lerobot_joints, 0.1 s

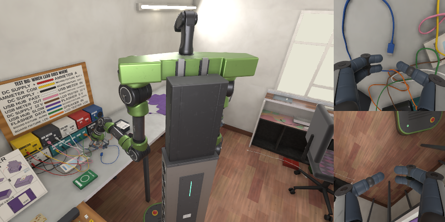R joints 21 -15 132 -39 -101 -118, 318 -385 929, 0 0 -100, 11 99 0, 19, tips 0 -19 130, 12 18 130, -12 18 130. L joints 36 -5 109 -30 -80 -126, 367 489 848, 3 -4 -100, -1 100 -4, 27, tips 0 23 130, 12 -21 131, -12 -21 131. Torso joints 663. Base. Camera -712 260 1757, 84 -21 -50, -23 -97 2
{"right_j1.pos": 21.1, "right_j2.pos": -15.1, "right_j3.pos": 131.7, "right_j4.pos": -39.3, "right_j5.pos": -101.5, "right_j6.pos": -118.1, "right_grip.pos": 15, "right_thumb_x.pos": 0.0, "right_thumb_y.pos": -18.6, "right_thumb_z.pos": 129.5, "right_index_x.pos": 11.5, "right_index_y.pos": 17.5, "right_index_z.pos": 130.2, "right_middle_x.pos": -11.5, "right_middle_y.pos": 17.9, "right_middle_z.pos": 130.2, "left_j1.pos": 36.3, "left_j2.pos": -4.8, "left_j3.pos": 108.8, "left_j4.pos": -29.5, "left_j5.pos": -80.1, "left_j6.pos": -125.9, "left_grip.pos": 21, "left_thumb_x.pos": 0.0, "left_thumb_y.pos": 22.7, "left_thumb_z.pos": 129.7, "left_index_x.pos": 11.5, "left_index_y.pos": -21.2, "left_index_z.pos": 130.9, "left_middle_x.pos": -11.5, "left_middle_y.pos": -21.2, "left_middle_z.pos": 131.0, "t1.pos": 662.9, "forward.pos": 0.0, "left.pos": 0.0, "turn_left.pos": 0.0}

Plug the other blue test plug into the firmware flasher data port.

{"right_j1.pos": 21.1, "right_j2.pos": -15.1, "right_j3.pos": 131.7, "right_j4.pos": -39.3, "right_j5.pos": -101.5, "right_j6.pos": -118.1, "right_grip.pos": 16, "right_thumb_x.pos": 0.0, "right_thumb_y.pos": -18.6, "right_thumb_z.pos": 129.6, "right_index_x.pos": 11.5, "right_index_y.pos": 17.4, "right_index_z.pos": 130.3, "right_middle_x.pos": -11.5, "right_middle_y.pos": 17.8, "right_middle_z.pos": 130.3, "left_j1.pos": 36.5, "left_j2.pos": -5.2, "left_j3.pos": 108.7, "left_j4.pos": -29.5, "left_j5.pos": -79.4, "left_j6.pos": -126.0, "left_grip.pos": 21, "left_thumb_x.pos": 0.0, "left_thumb_y.pos": 22.5, "left_thumb_z.pos": 129.5, "left_index_x.pos": 11.5, "left_index_y.pos": -21.3, "left_index_z.pos": 130.7, "left_middle_x.pos": -11.5, "left_middle_y.pos": -21.0, "left_middle_z.pos": 130.9, "t1.pos": 662.8, "forward.pos": 0.0, "left.pos": 0.0, "turn_left.pos": 0.0}
